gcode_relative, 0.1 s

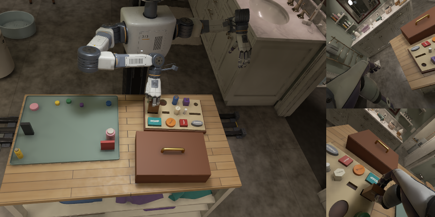R 466 -79 128, 0 0 -100, 96 -27 0, 17, tips 15 30 124, 24 61 125, 7 62 125, -10 43 56, -22 42 51. L 400 392 299, 0 0 -100, -100 0 0, 96, tips 15 12 123, 21 -106 124, 4 -106 125, -13 -107 122, -28 -104 102. Base. Camera 1244 -475 1153, -55 32 -77, 33 93 15

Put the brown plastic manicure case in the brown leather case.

T1 G91 G1 X0.7 Y0.6 Z-1.6 A0.0 B0.0 C0.0 S2.0
